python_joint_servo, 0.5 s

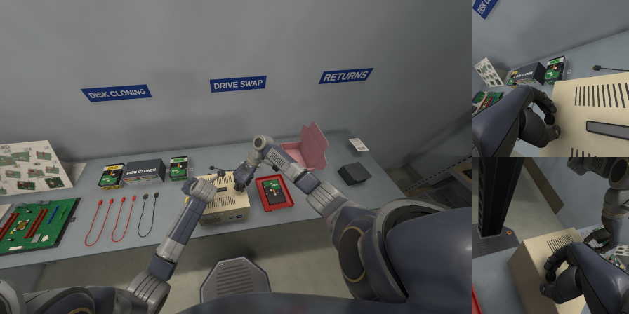R joints 29 43 -62 59 73 -92 -103, 448 -115 995, 0 -1 -100, -53 84 -1, 26, tips 15 26 125, 24 66 126, 6 68 126, -10 40 66, -21 39 60. L joints -3 8 -31 90 -30 -83 70, 454 103 995, 0 0 -100, -82 -58 0, 25, tips 15 -27 124, 24 -66 125, 7 -67 125, -10 -40 65, -21 -39 59. Torso joints 825. Base. Head -10 52. Camera 107 -14 1679, 61 -11 -79, -17 -98 0
right.servo_j([0.505, 0.748, -1.091, 1.034, 1.277, -1.602, -1.790])
right.gripper.move(0.026)
right.move_thumb(0.015, 0.026, 0.125)
right.move_index(0.024, 0.066, 0.126)
right.move_middle(0.006, 0.068, 0.126)
right.move_ring(-0.010, 0.040, 0.066)
right.move_little(-0.021, 0.039, 0.060)
left.servo_j([-0.056, 0.148, -0.539, 1.564, -0.528, -1.455, 1.214])
left.gripper.move(0.025)
left.move_thumb(0.015, -0.027, 0.124)
left.move_index(0.024, -0.066, 0.125)
left.move_middle(0.007, -0.067, 0.125)
left.move_ring(-0.010, -0.040, 0.065)
left.move_little(-0.021, -0.039, 0.059)
torso.move(0.825)
base.move(0.000, 0.000, 0.000)
head.move(-0.174, 0.908)

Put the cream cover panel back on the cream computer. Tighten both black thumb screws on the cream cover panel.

right.servo_j([0.204, 0.950, -1.225, 0.745, 1.313, -1.827, -2.445])
right.gripper.move(0.011)
right.move_thumb(0.015, 0.034, 0.124)
right.move_index(0.023, 0.059, 0.125)
right.move_middle(0.006, 0.061, 0.125)
left.servo_j([-0.299, 0.458, -0.416, 1.197, -0.402, -1.942, 2.010])
left.gripper.move(0.016)
left.move_thumb(0.015, -0.034, 0.124)
left.move_index(0.023, -0.059, 0.126)
left.move_middle(0.007, -0.068, 0.125)
left.move_ring(-0.010, -0.040, 0.066)
left.move_little(-0.021, -0.039, 0.060)
